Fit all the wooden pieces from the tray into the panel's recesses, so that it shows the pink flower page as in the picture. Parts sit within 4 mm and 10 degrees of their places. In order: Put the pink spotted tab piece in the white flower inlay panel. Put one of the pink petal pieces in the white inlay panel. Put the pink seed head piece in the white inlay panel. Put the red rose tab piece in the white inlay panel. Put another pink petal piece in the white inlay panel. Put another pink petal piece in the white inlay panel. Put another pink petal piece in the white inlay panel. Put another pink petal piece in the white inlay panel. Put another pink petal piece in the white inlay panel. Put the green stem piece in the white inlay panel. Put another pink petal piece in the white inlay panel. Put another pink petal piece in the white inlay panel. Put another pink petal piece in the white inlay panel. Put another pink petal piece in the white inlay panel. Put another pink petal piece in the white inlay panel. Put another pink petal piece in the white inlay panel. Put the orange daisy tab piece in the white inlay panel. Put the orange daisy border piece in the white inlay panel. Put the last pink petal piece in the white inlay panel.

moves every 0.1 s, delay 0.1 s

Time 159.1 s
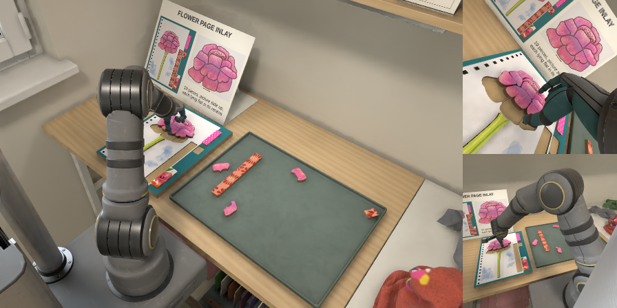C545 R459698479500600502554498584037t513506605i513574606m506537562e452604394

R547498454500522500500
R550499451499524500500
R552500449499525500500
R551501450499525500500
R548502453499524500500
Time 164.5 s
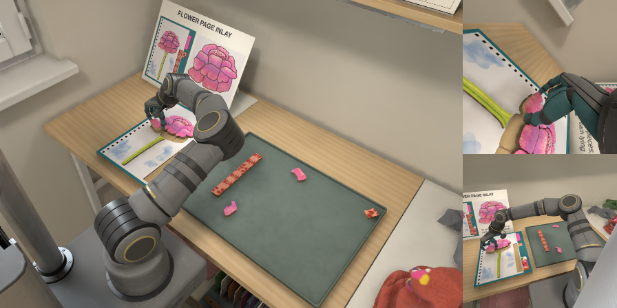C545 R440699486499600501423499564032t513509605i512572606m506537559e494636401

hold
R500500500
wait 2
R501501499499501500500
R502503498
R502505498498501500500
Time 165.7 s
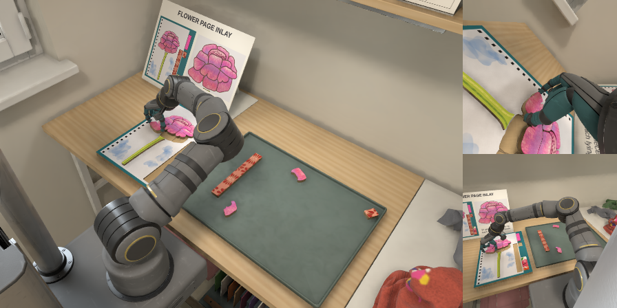C545 R440702486498600500423499564032t513509605i512572606m506537559e494638402

hold
hold
R501500500
hold
hold
hold
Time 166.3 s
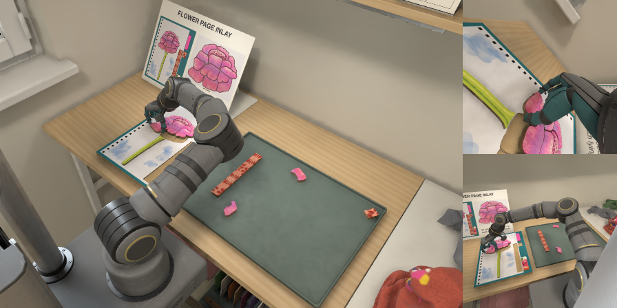C545 R440703486498600500423499563032t513509605i512572606m506537559e494638402

Rt500502500i501498500
Rt500501500i500499500
Rt500499500i500501500
Rt500498500i500502500
Rt500498500i500502500
Rt500497500i500502500
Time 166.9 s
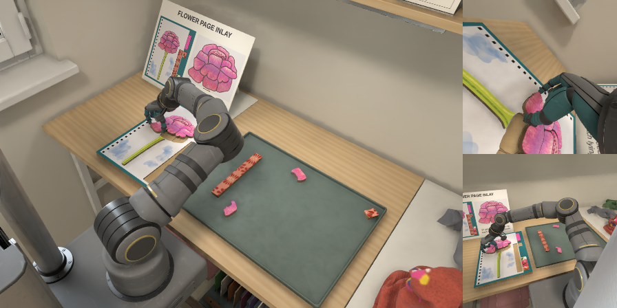C545 R440703486498600500423499563034t513508605i513573606m506537559e494638402

Rt500496500m500500501
Rm500500503
hold
R500495499
R501490499m500500501
R505488497
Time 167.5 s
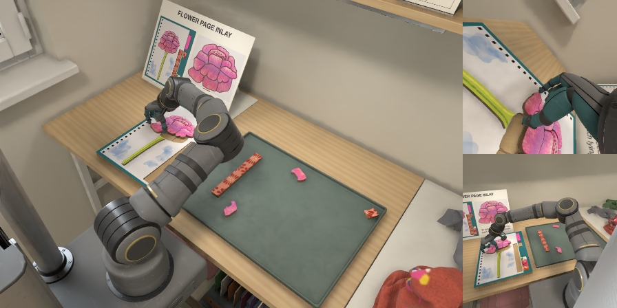C545 R440703486498600500423499563039t512504605i513575606m506537561e494638402

R511488495t500502500i500499500
R522489490500501500500t500502500
R533490485500503500500t500503500i500498500m500500499
R546492479500504500500t500501500i500498500m500500501e523497469
R557494475500505500500t500502500i500498500m499500500e526499463
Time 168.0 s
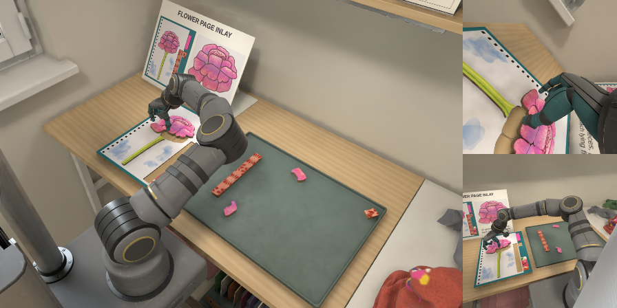C545 R447699483499600500424499565036t513506605i513573606m506537561e498636396

R567496471500505500500t500501500i500499500m500500501e528502456
R574498468500506500500t500502500i500498500e527504453
R577499466500506500500t500502500i500498500m500500498e524505451
R578500465500506500500t500501500i500499500m499500500e520507452
R578499465500506500500t500499500i500501500m500500501e516508455
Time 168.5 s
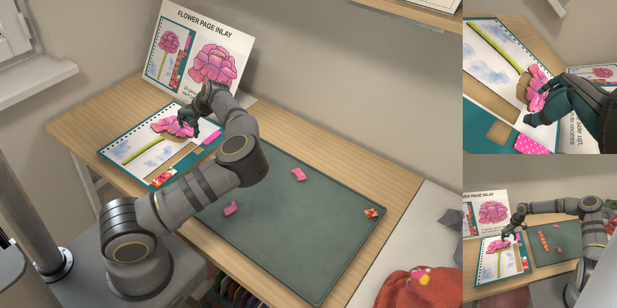C545 R470698474498600500428499570033t512508605i513571606m505537562e507636382

R578500465499507500500m500500501e513509458
R579499465500507499500e511511462
R579500465500507499500t500499500
R579500465500507499500
R578500464499506500500
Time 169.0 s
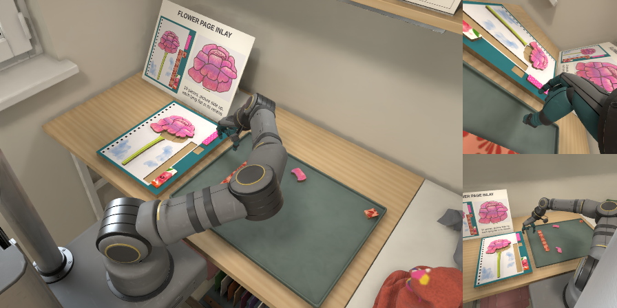C545 R501698461499600501435498576034t512507605i513572606m505537562e512640365

R578500465499506500500
R578500465500506500500
R574501467500506500500
R568502469500506500500e503515499
R557503474500505499500e503513504
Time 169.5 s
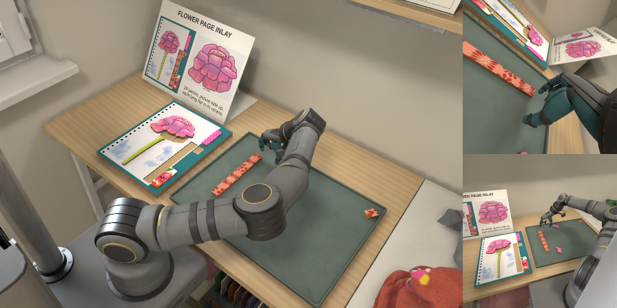C545 R531698448499600501441498581035t512507605i513572606m505537562e514645359

R545504480500504499500e502513505
R532505486500503499500
R521505491
R512504495
hold
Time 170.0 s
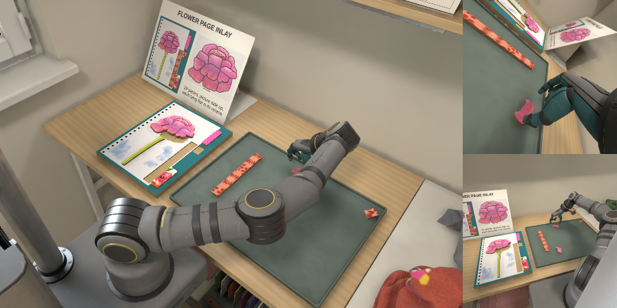C545 R549699440499600502446498584035t512507605i513572606m505537562e515649360

hold
hold
hold
R500503500
R500508500
R500513500499500500500
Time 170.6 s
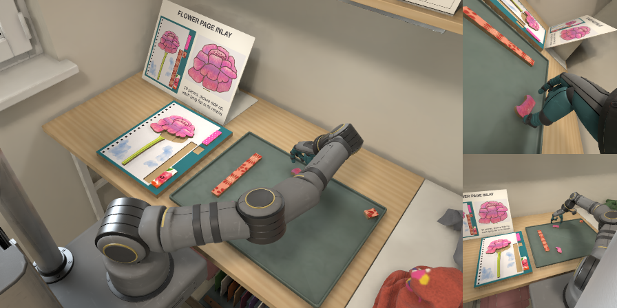C545 R550700440499600502446498584035t512507605i513572606m505537562e515650361

R499515500
R499514500
R500512500t500502500i500498500
Rt500504500i500496500
Rt500504500
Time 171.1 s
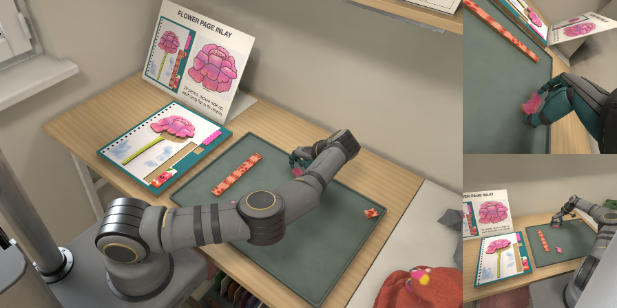C545 R550706439499600501446499584033t512508605i513571606m505537562e515652361

Rt500504500i500496500
Rt500504500i500495500
Rt500501500i500499500
R500499500t500502500i500497500m500500499
R500495500m500500498
R499490500t500504500i500496500m500500497
R496485501500503500500
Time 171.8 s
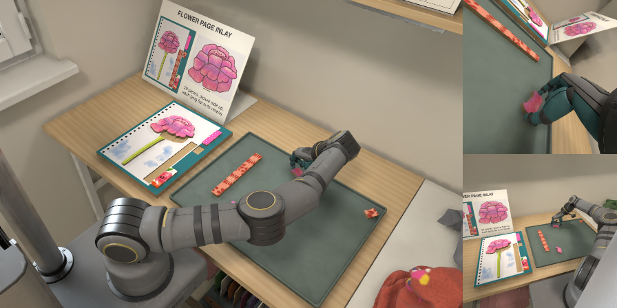C545 R550705440499600501446499584029t513510605i512567606m505537560e515652361

R491482503500507500500m500500498
R483482507500514500500
R473483511500520500500
R462487515499528500500
R453491518499534500500e484454476
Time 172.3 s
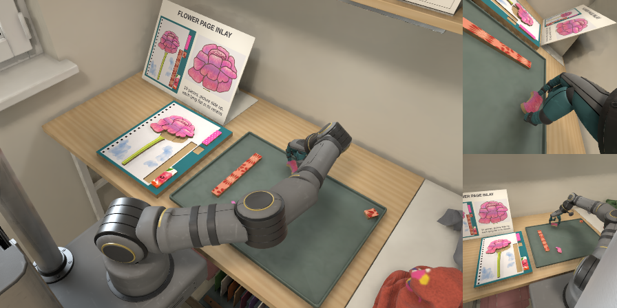C545 R545699442500600500459500591029t513511605i512567606m505537559e514646356

R445495521499540500500e475439488
R439499523500544500500e462424509
R435502524500547501500
R434503523500547501500
R442501520500543501500
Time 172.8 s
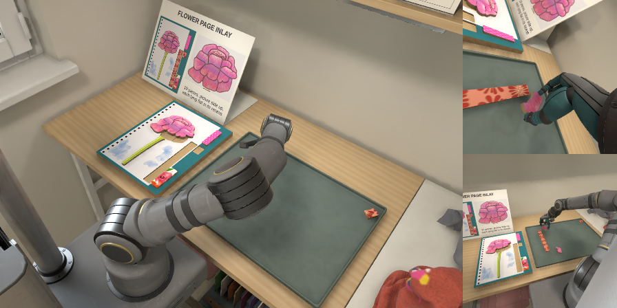C545 R520699451500600497519503598029t513511605i512567606m505537558e498615360

R451497518501538500500
R458493517501535500500e423468549
R456493519501536500500e435482538
R450493521501540500500e450492531
R444496523501544499500
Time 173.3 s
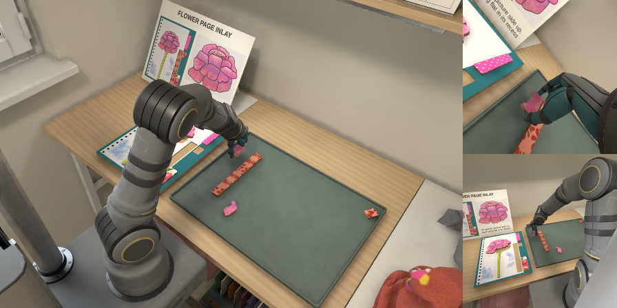C545 R503699457498600497559504581029t513511605i512567606m505537558e473601377

R440497525501547499500
R438498526500549499500
R436499526500549500500
R435500525500549501500
R434500524500548501500
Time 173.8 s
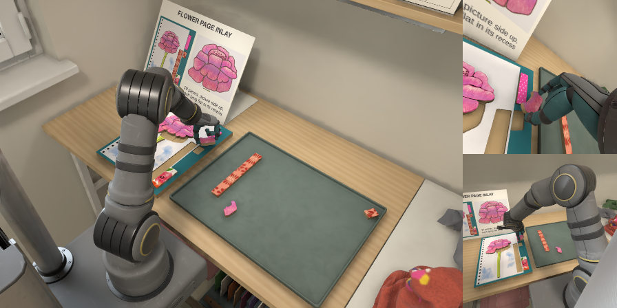C545 R480698466497600499595503530029t513511605i512567606m505537558e461603390

R437501522499546501500
R442501520499543501500
R450503516499537501500
R459504513500531501500
R470505510500523500500
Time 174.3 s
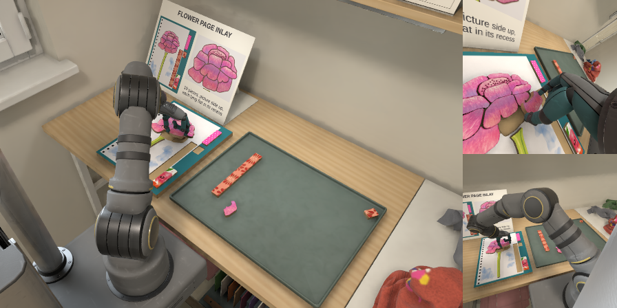C545 R455698475496600501595504469029t513511605i512567606m505537558e451620410

R480505507500516500500
R489504504
hold
hold
hold
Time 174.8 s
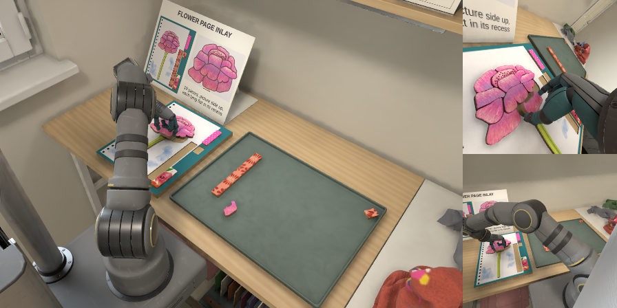C545 R450700477496600502590504456029t513511605i512567606m505537558e448625414

hold
R501501501499500497500
R500503501499501495500
R500505501498501495500
R500506500
R501504501
R502502502500499500500
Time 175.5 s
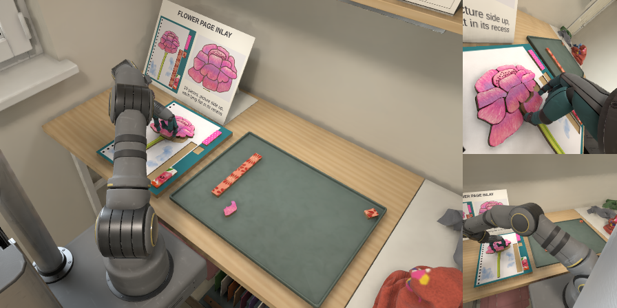C545 R450701477501600500589500455029t513511605i512567606m505537558e446628416

hold
hold
hold
hold
hold
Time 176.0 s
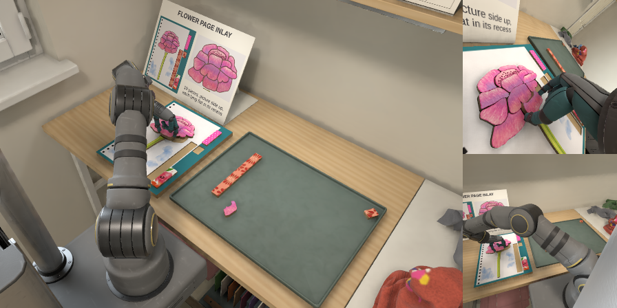C545 R450702478501600500590499456029t513511605i512567606m505537558e446629416

Rt499504499i501496499
hold
R501500499
hold
hold
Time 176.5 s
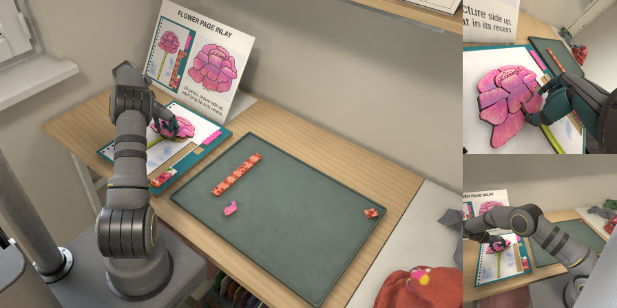C545 R450702478501600500590499456028t512511604i513567605m505537558e446629416

hold
Rt500502500i500498500
Rt501500500i500500501
Rt500499500i500501500
Rt500498500i500501500
Rt500497500i500502499
Ri500502500
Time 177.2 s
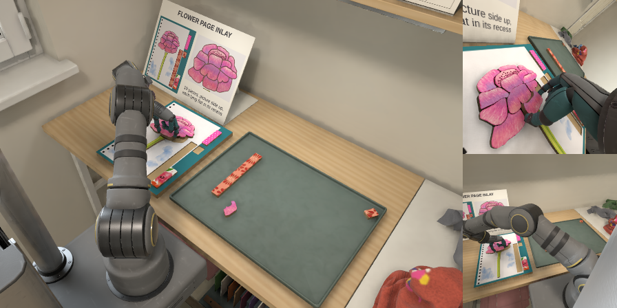C545 R450702478501600500590499456031t512509604i513569605m505537558e446629416

Ri500502500m500500501
Rm500500502
R501496499t501500500i500501500m500500503
R501492499
R503490498m500500502
R508492496500501500500
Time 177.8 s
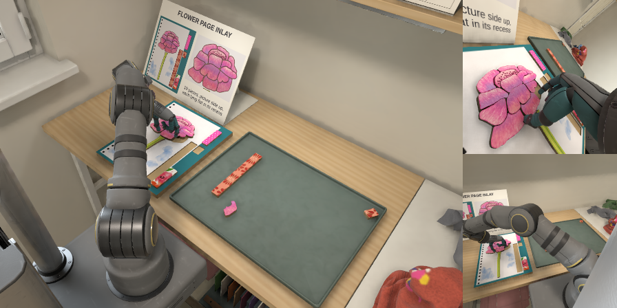C545 R450701478501600500590499456034t512507604i513571605m505537561e446628416

R516493492501503499500t500506500i500494500
R527494486501505499500t500511500i500489500e516484491
R539494479502506499500t500504500i500496500m500500499
R551495473502508499500i500499500m500500501
R561496468502510498500t500503500i500497500m500500501
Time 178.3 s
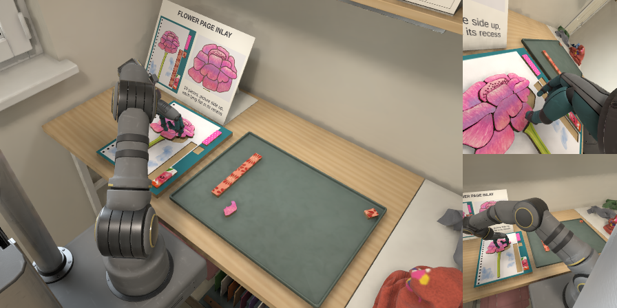C545 R459698473502600502587499451023t512514604i513564605m505537562e452621411

R569498464502511498500
R574499461502512498500i500496500
R576499459503512498500i500497500m500500499
R577499459503513497500t500503500i500496500m500500498
R577499459503513497500t500501500i500499500m500500499e524488479
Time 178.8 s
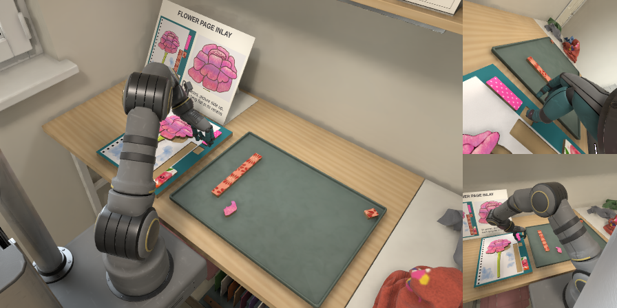C545 R483698461504600504580499440019t513517604i513560605m505536563e460614404

R577500459502513497500t500501500i500501500m500500501
R578500459502512497500m500500501
R577500459502512497500
R577499459502512497500
R577499459502513497500
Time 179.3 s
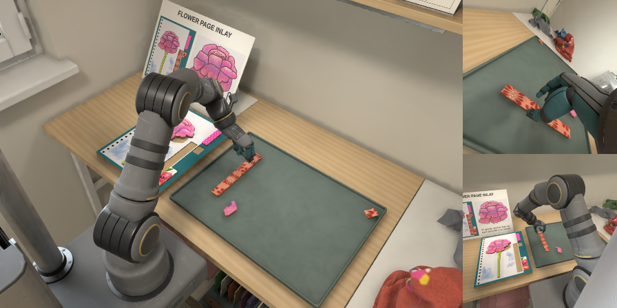C545 R516698445509599507568499427017t513519604i513560605m505536562e470610396

R577499459502513496500
R577500459502513496500
R577500459502512496500e531513493
R577500459502512496500
R577500459502512496500
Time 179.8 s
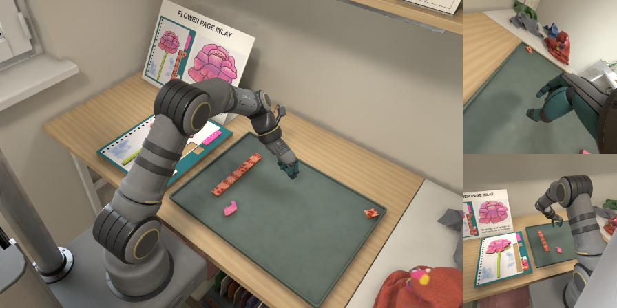C545 R543698431514599507556498417017t513519604i513560605m505536562e478613394

R577500459502512496500
R577500460502512496500
R574500461501512496500
R570501463501511496500
R561503468501510497500
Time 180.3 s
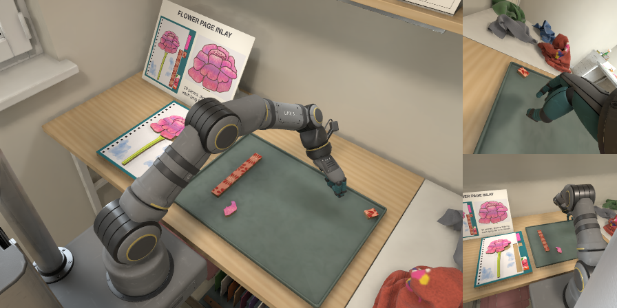C545 R573698416520598507541498409017t513519604i513560605m505536562e493623392

R551504474501508497500
R538505481501506497500
R526505486
R515505491500502498500
R508503496500501499500
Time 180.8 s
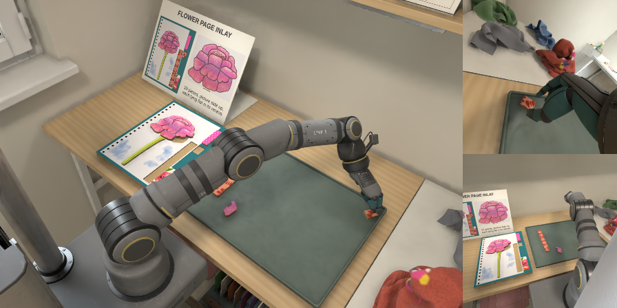C545 R593699406523597505531498405017t513519604i513560605m505536562e504640390

hold
hold
hold
hold
hold
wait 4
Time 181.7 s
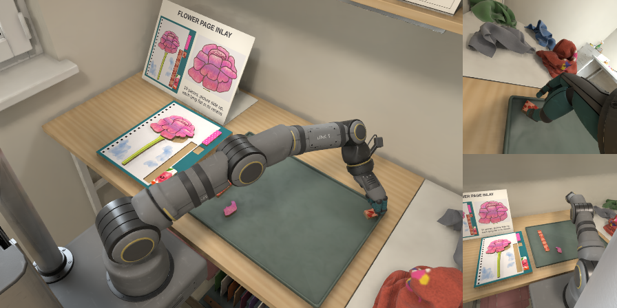C545 R595700405524597505530498405017t513519604i513560605m505536562e505643390

R499504500
R499508500
R499513499
R499514499
R499513499
R499511500t500502500i500497500
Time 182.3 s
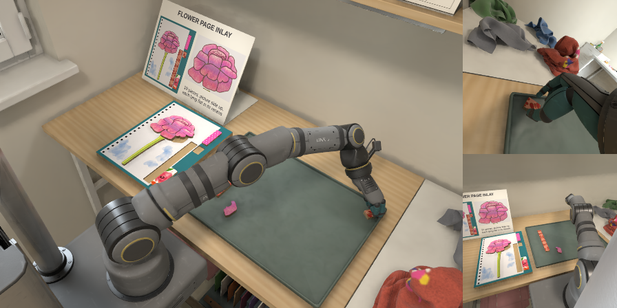C545 R594704405524597505530498405017t513519604i513560605m505536562e505643390

R500507500t500505500i500495500
Ri500495500
Rt500504500i500495500
Rt500499500i500499500
Rt500503499i500496499m500500499
R500499500m500500498
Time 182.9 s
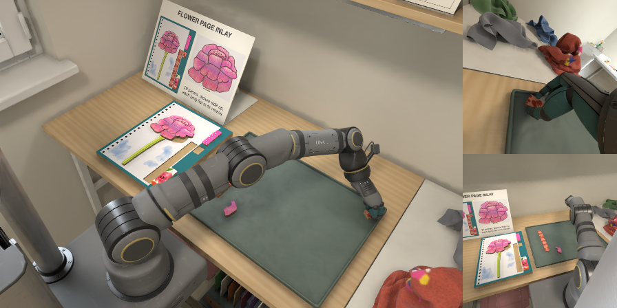C545 R594706405524597505530498405012t513522604i513556606m505536562e505645391

R500495500t500504499
R499490500m500500498
R495485502500499500500m500500498
R489482505500498500500
R479482510500497500500
R468483515500495500500e479456501
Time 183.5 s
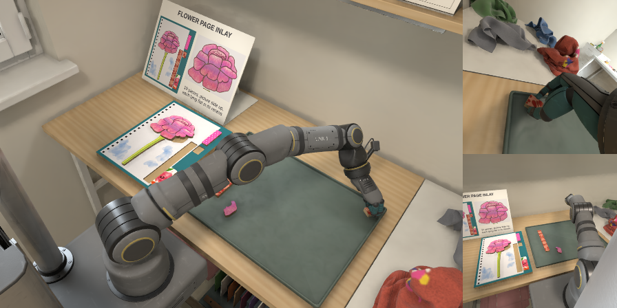C545 R593703405524597505531498405011t513522604i513555605m505536559e504641391

R456487521500494500500
R445490527500492500500
R435495532500491500500
R429497534500490501500
R425499535500489501500
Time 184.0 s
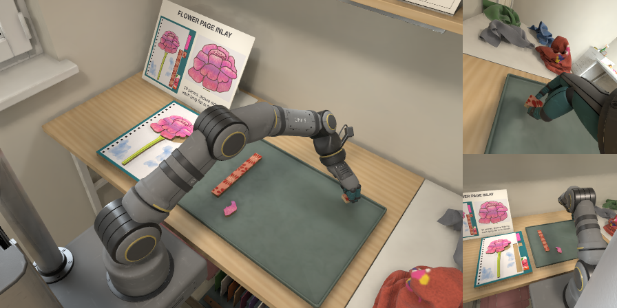C545 R577698414524597508539498408011t513522604i513555605m505536559e493623392

R424500536500489501500
R424500537500489501500e465475501
R424500537500490501500e468480501
R424500537499490501500e470484501
R424500537499489500500e471487503
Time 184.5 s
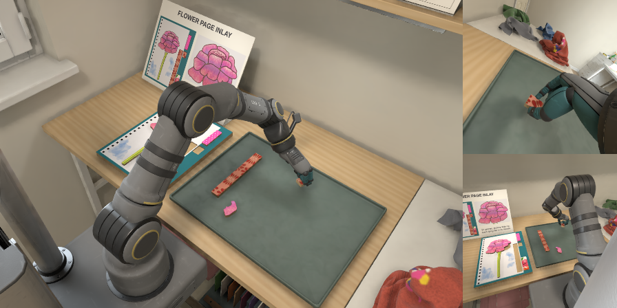C545 R547698427523597511552498414011t513522604i513555605m505536559e478611393

R424500537499489500500
R424500537500489500500
R424500537500489501500
R424500537500489501500
R424500537500489501500
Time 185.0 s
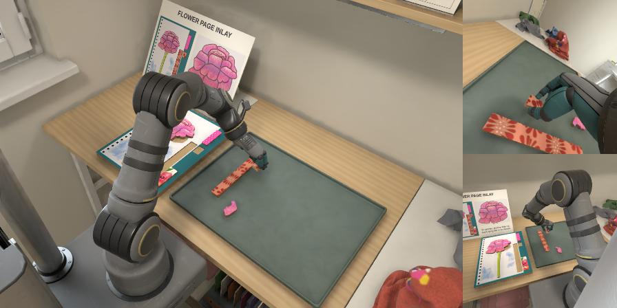C545 R517698442521597514563497423011t513522604i513555605m505536559e467607394

R425500536500489501500
R429501534500490500500
R435502531500491500500
R445503527500492500500
R456504522500494501500
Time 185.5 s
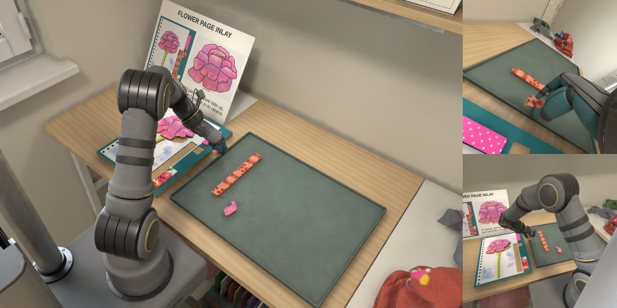C545 R489698455519597517574497433011t513522604i513555605m505536559e458609399

R469505515500495501500
R480505510
R489504505
hold
hold
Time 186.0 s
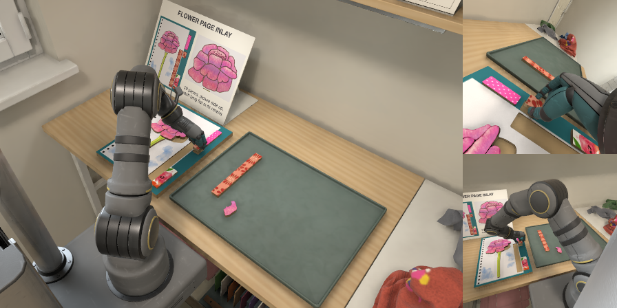C545 R476700461517597518578497437011t513522604i513555605m505536559e454612403

hold
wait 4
R502500499
hold
hold
hold
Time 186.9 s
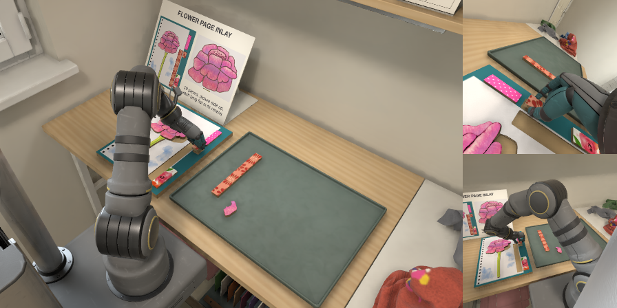C545 R475700461517597518578498437011t513522604i513555605m505536559e454612403

hold
R501501501e503503502
R501503502499500499500e503505504
R501505502
R501507501
R501507500
R501506499
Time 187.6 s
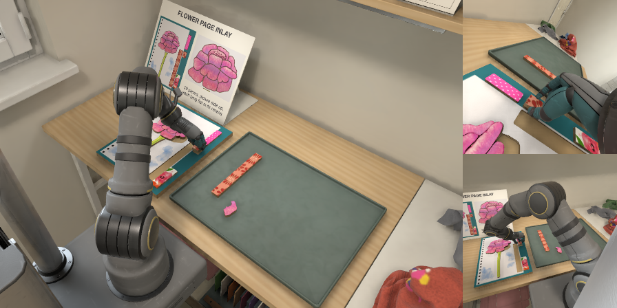C545 R475702462518597517578496437011t513522604i513555605m505536559e455613405

hold
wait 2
R501500500
hold
hold
Rt499502500
